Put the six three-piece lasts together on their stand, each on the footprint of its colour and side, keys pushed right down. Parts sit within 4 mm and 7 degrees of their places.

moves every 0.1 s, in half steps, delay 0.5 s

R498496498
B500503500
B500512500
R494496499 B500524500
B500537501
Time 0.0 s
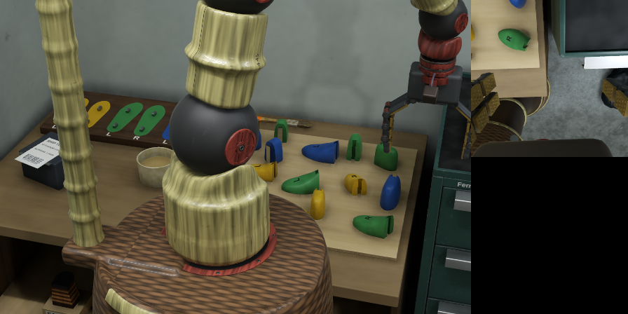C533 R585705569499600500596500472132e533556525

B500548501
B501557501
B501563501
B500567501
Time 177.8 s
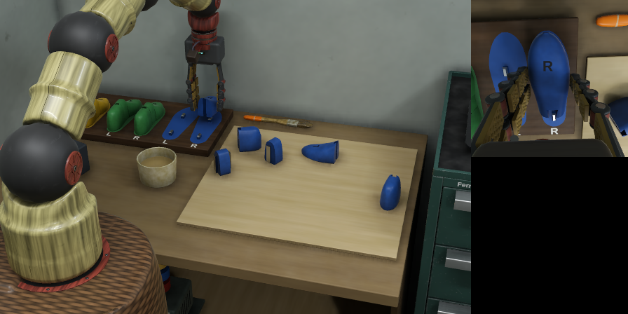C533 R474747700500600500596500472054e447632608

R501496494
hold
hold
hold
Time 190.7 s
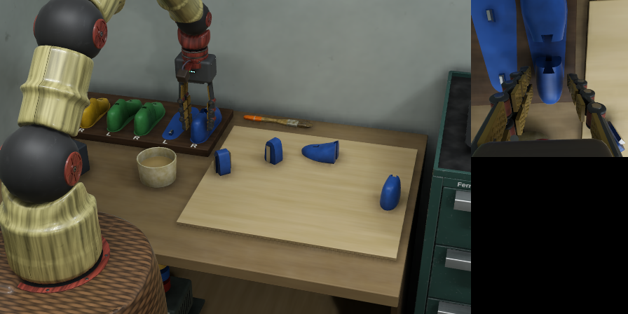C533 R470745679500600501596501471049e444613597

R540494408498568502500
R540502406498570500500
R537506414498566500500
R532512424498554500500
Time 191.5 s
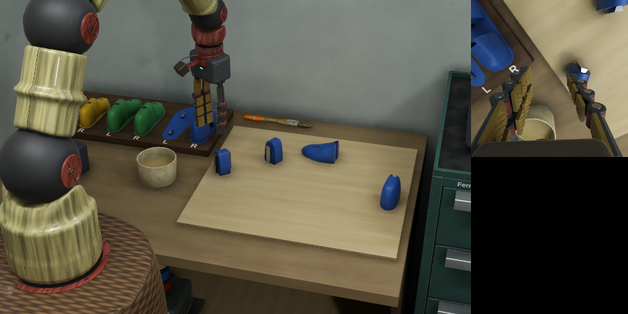C533 R481736652500600500557501418048e449596579

hold
hold
hold
hold
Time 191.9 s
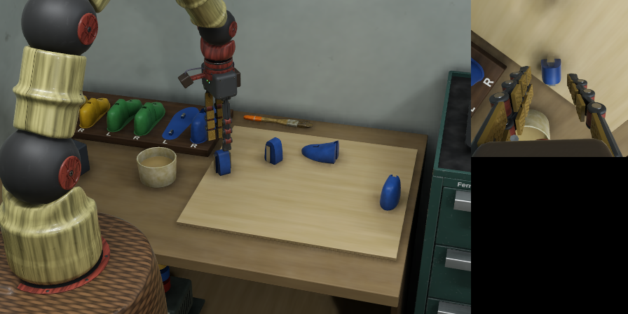C533 R485740644500600500541500409048e451596577

R498496500
hold
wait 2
R498506498
R498516498
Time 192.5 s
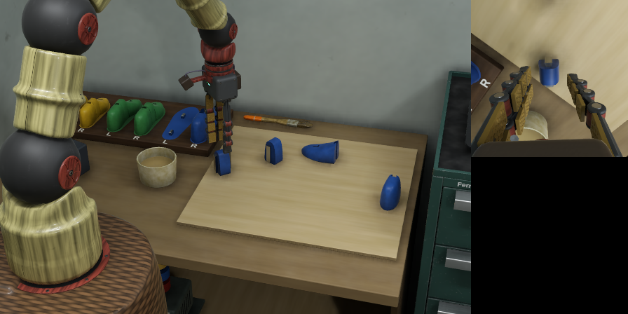C533 R485740644500600499542500409048e451596577

R500530498502500500500
R500534500
R500528498
R500516498
R500506498
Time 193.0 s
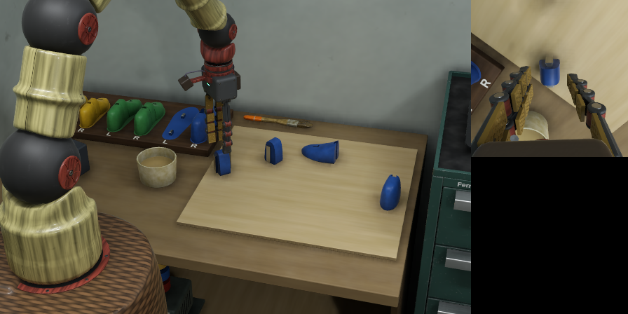C533 R484742644500600499542499409048e451597578

hold
hold
hold
R498496498500500500460
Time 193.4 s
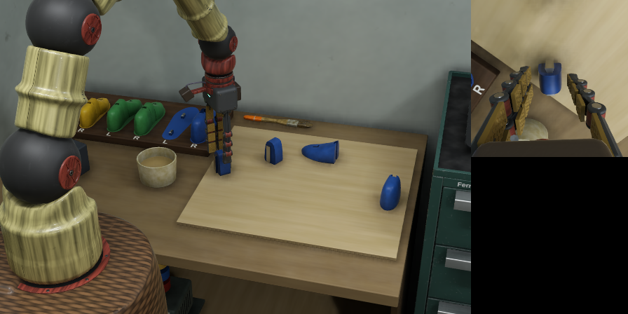C533 R485748644500600500542500409048e453600580

R498498498500500500460
R500498498500500500460
hold
R500496498500500500460
R498496498500500500460
R498496498500500500466
hold
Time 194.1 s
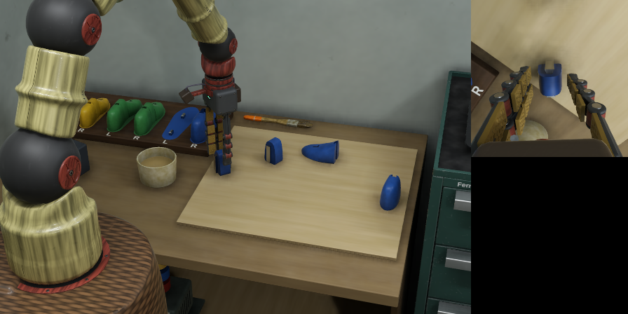C533 R484749644500600500542500409047e453601580

hold
hold
R500488498
R500472498
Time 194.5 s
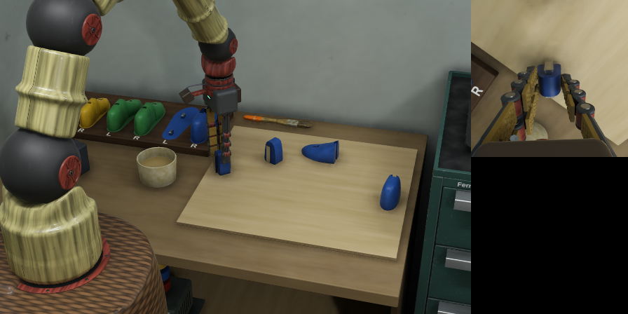C533 R484749644500600500542500409030e453601580

R500452502
R497436506
R493428521500490500500
R486432545500476500500
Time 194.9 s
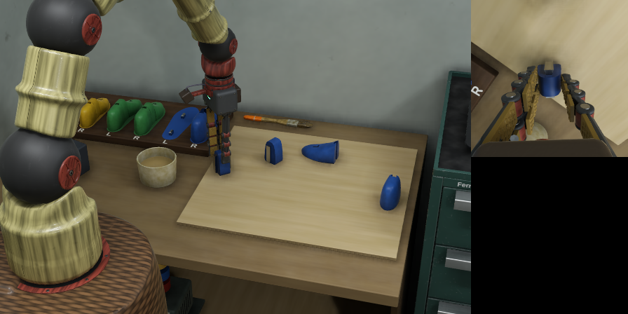C533 R484748644500600500542500409030e453601580

R481444568500462500500
R477454586500450500500
R473464595500442500500
R473470597500440500500
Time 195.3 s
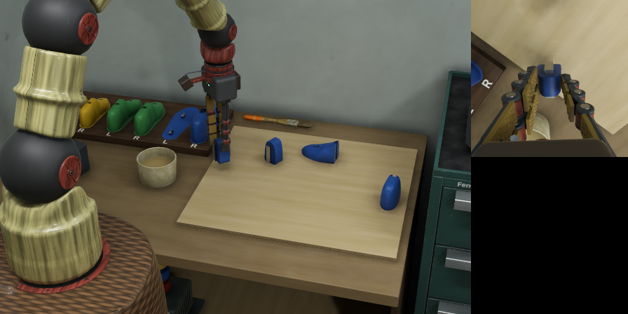C533 R484737646500600500544501410030e450595576

R473476597502440500500
R473482595502440500500
R474490587502450500500
R478502576502466500500
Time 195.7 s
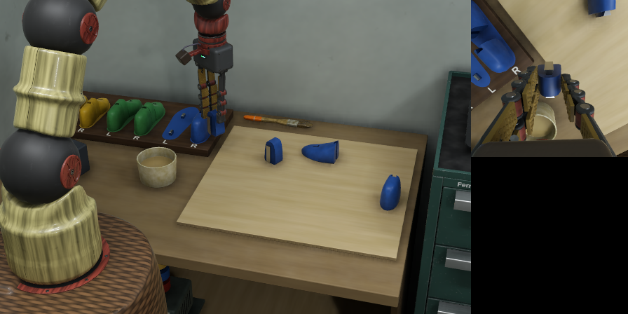C533 R480728662500600499571500429030e447597583

R485512551502482500500
R493518523
R499516504
hold
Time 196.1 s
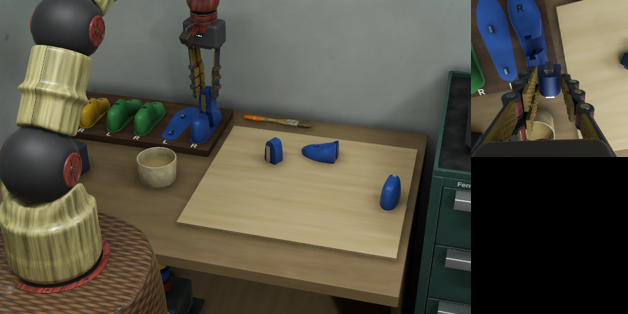C533 R474724683500600499593500464030e445607593

R503498496502500500500
hold
hold
R502498498
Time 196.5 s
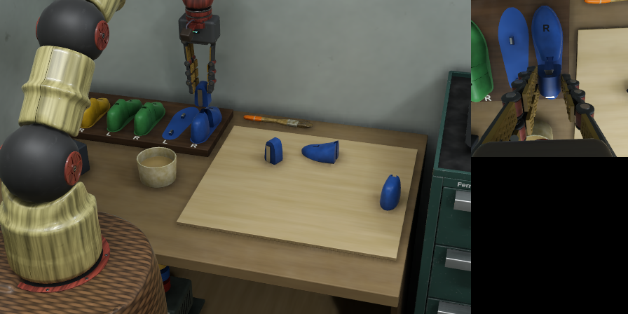C533 R472728690500600499596500471030e444613598

R502502498
R502506498
R500508498
R500506498
R501504496
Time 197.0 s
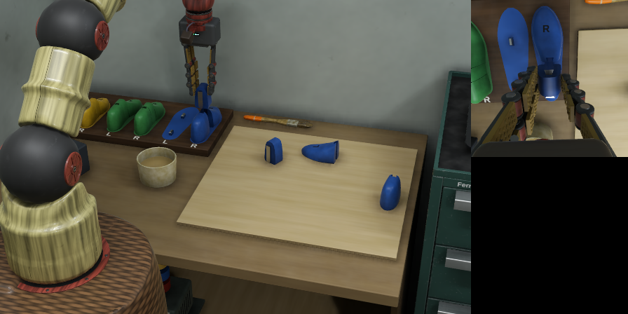C533 R472729690499600500596501471030e445613598

R499500492
R499500492
R499502494
R501508496
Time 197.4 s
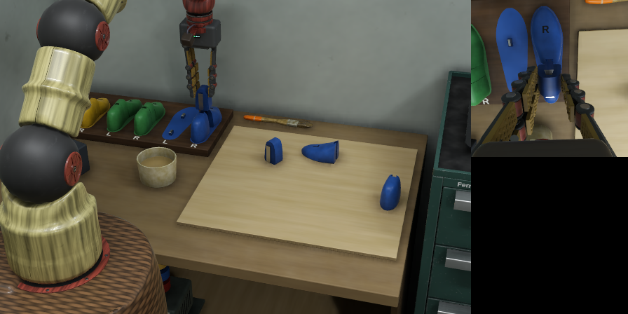C533 R473731690499600500596501471030e445614599

R500510498
R502508500
R502508500
R500508498
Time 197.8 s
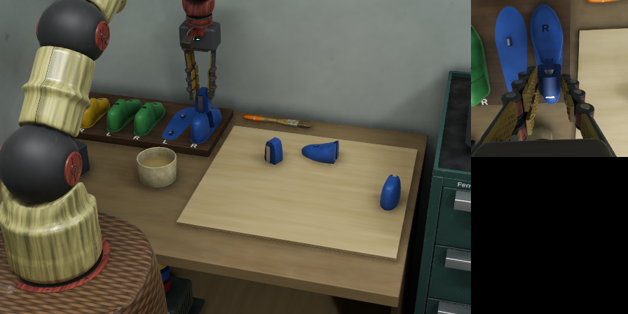C533 R472731689500600500596500471030e445614599

R500508498
R500508498
R501508496
R501508496
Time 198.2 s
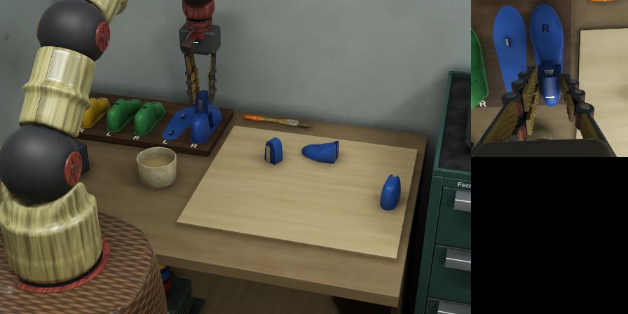C533 R472734690499600500596500471030e445616600

R500508498
R500510498
R500510498
R501508496
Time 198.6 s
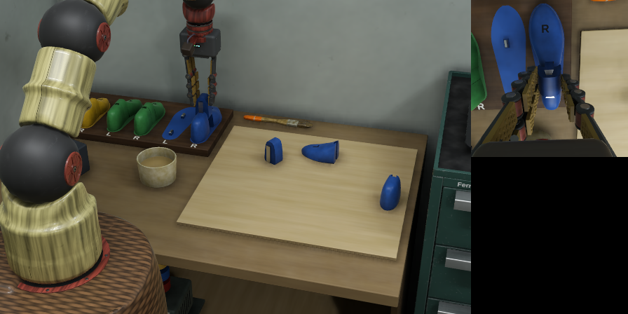C533 R472737690500600500596500471030e445617600

R501508496
R500508498
R500508498
R500508498
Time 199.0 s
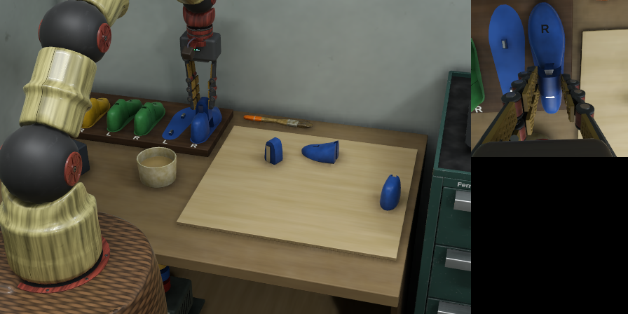C533 R472739690500600500596500471030e445618601

R501508496
R500508498
R500504498
hold
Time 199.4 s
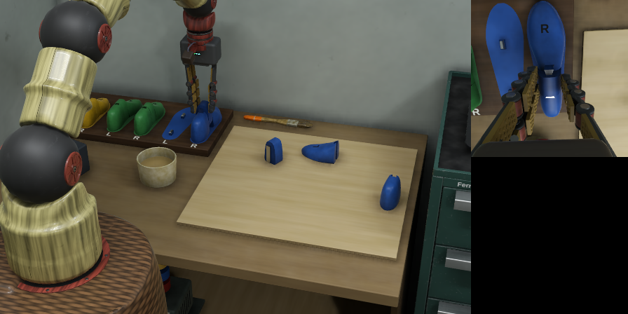C533 R472742690499600500596500471030e446620602

hold
hold
hold
R503496496
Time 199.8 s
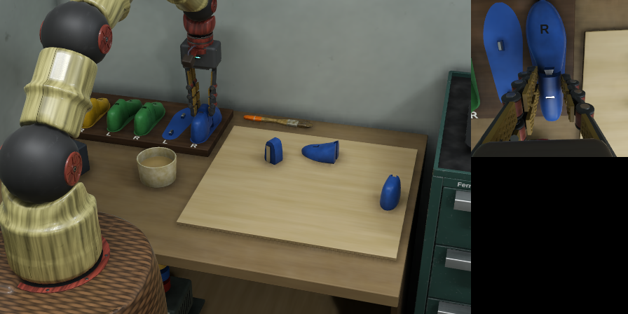C533 R472744690499600500596500471030e446621602

hold
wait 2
R501496496500500500510
R501496496500500500508
hold
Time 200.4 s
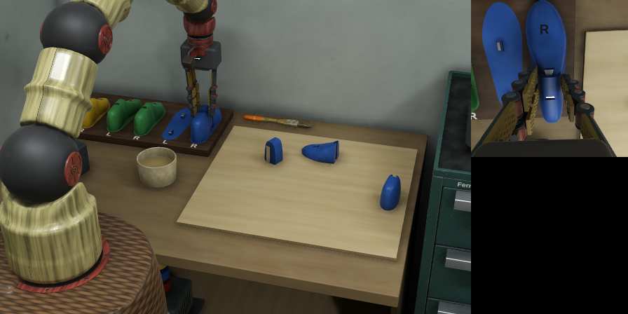C533 R472744690499600500596501471030e446621602

hold
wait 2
R502490500
R502476500
R503468504
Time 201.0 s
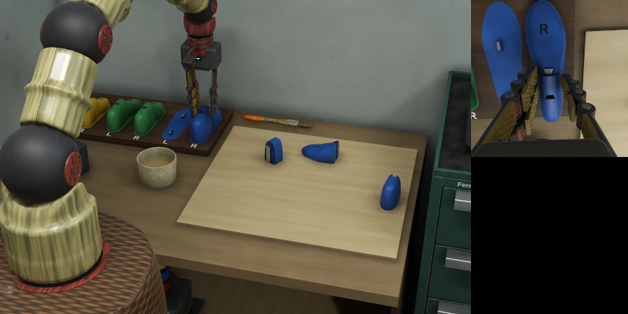C533 R473744689499600500596501471038e446621602

R503470506500498500500
R503482508
hold
hold
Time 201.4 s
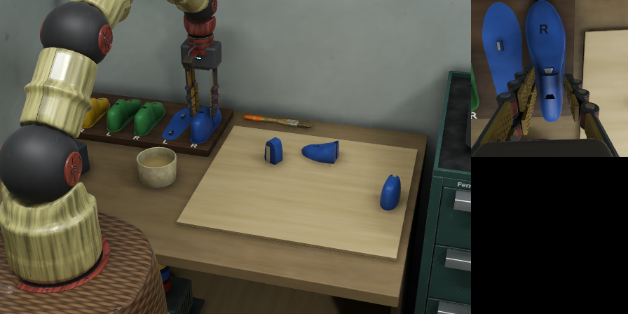C533 R473743690499600500596501471038e446620602

hold
hold
R501494496502500500462
R500494498
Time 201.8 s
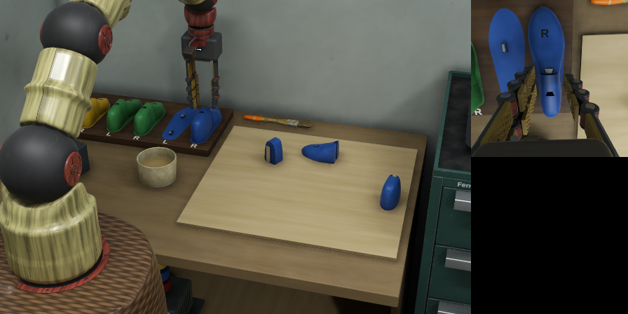C533 R473739692499600500596500472038e446620602

hold
hold
R502500498
R502500498
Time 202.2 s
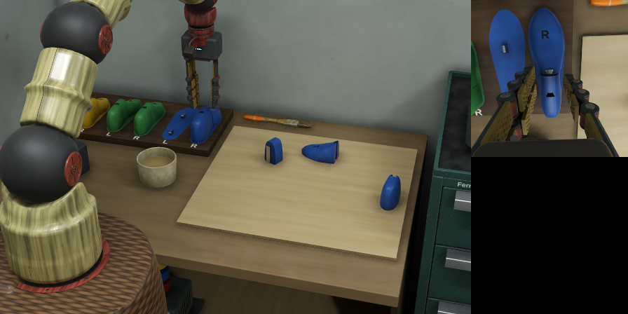C533 R473739692499600500596501472038e446619602

R501504496
R501506496
R499512494
R499518494
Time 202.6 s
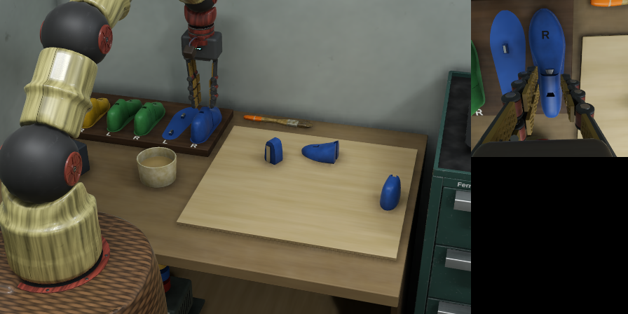C533 R473739692499600500596501472022e446619602

R499524492
R497532490
R497536490
hold
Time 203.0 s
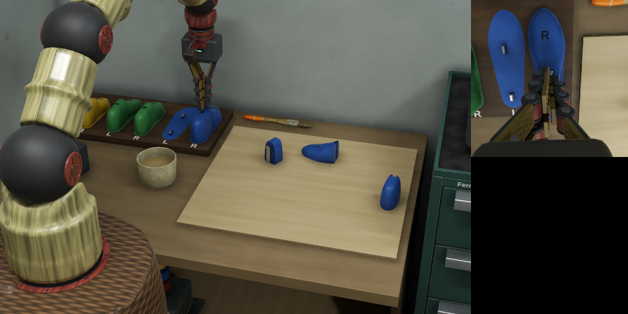C533 R473741692499600500596501472000e446620602

R497526492
R499514494
R499506496
R498500498
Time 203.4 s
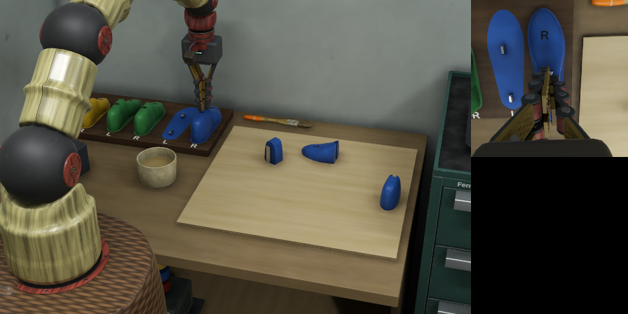C533 R473741691500600501596501472000e446621602

R498498498
hold
hold
R505484493500500500540
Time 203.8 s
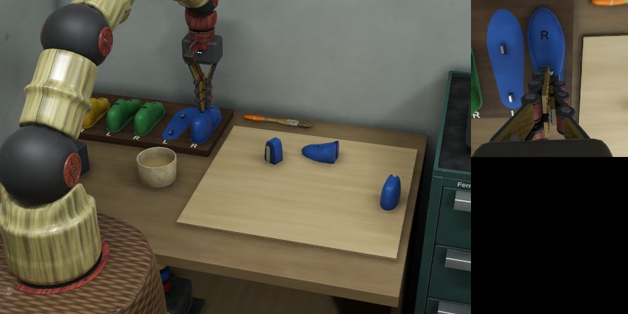C533 R473741692499600500596501472000e446622603

R516470488500498500540
R543458477500488500540
R571456465500476500540
R591464455500460500540
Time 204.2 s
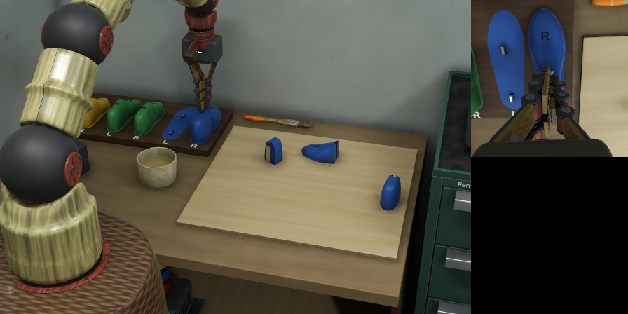C533 R473741692499600500596501472000e446621602

R597474454500448500540
R597486452500440500540
R599490454500440498540
R599492454500440498534
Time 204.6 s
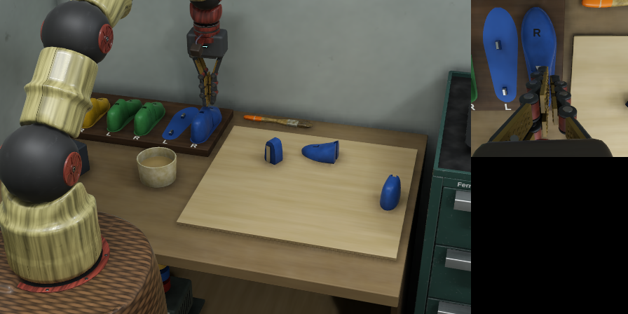C533 R481734688500600500598500480008e449617599

R599494454500440498500
R597496452498440498500
R597498452498440498500
R595500454500440498500
